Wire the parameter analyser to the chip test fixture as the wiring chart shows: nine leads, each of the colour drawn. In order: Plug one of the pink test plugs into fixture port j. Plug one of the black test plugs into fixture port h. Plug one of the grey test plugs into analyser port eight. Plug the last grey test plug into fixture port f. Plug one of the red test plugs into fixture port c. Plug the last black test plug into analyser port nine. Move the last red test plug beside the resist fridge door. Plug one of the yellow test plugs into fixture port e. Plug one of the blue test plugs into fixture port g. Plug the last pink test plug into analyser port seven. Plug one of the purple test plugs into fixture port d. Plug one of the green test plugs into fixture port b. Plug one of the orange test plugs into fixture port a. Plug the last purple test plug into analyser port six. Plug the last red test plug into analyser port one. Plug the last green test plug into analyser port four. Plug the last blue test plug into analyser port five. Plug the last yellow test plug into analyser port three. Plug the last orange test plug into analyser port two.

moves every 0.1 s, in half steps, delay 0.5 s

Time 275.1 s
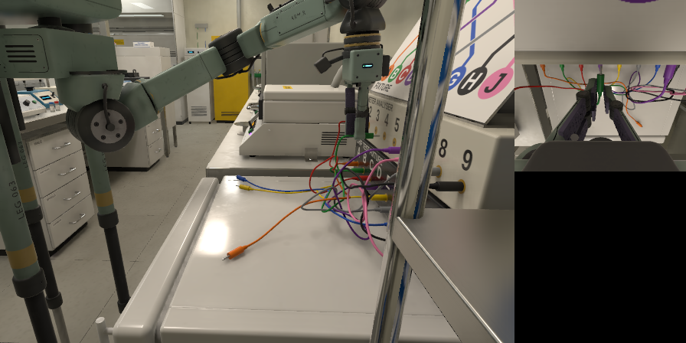C519 R548530403507600500496500400011e481493464

R508500499
hold
hold
hold
R506498496
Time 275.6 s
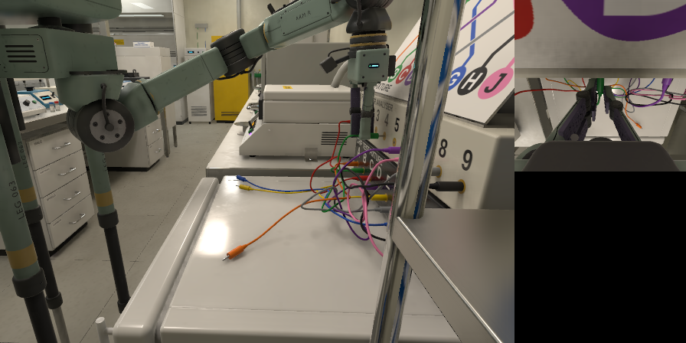C519 R550530403506600500497500400011e482493462

R512498497
R516500497
R516500497
R518500497
R520500497
hold
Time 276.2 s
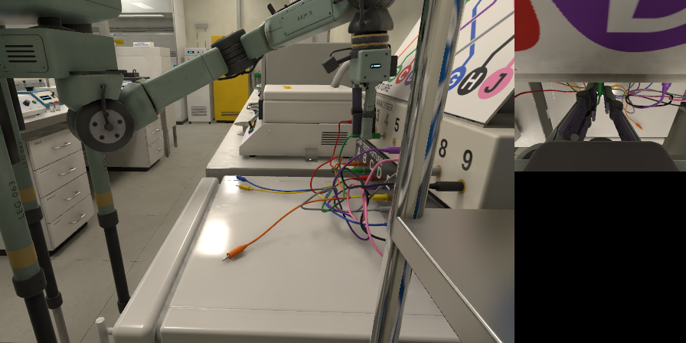C519 R551530404506600500497500400011e483494461

hold
R504500498
R498500498
R496500498
hold
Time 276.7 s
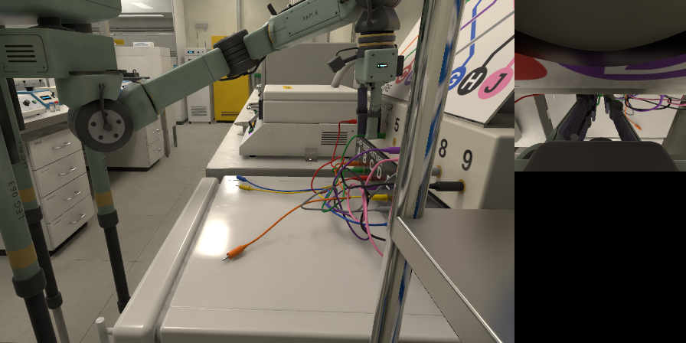C519 R554530403505600500497500400011e484494459

hold
R498498500500500500510
hold
hold
hold
